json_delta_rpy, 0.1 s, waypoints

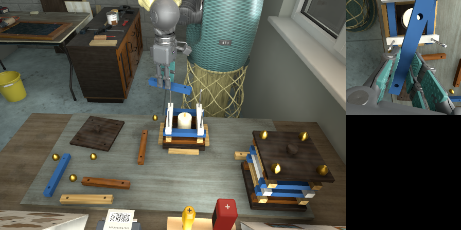R 608 -246 1089, 0 -1 -100, 96 -28 0, 21. Base. Camera 1261 -151 1514, -74 -8 -67, -11 99 0

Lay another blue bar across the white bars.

{"arm": {"position": {"x": -43.3, "y": 50.0, "z": -6.3}, "rotation": {"roll": 0.6, "pitch": 0.4, "yaw": 16.0}, "grip": 0.00}, "base": {"forward": 0.2, "left": 0.0, "turn_left": 0.0}}
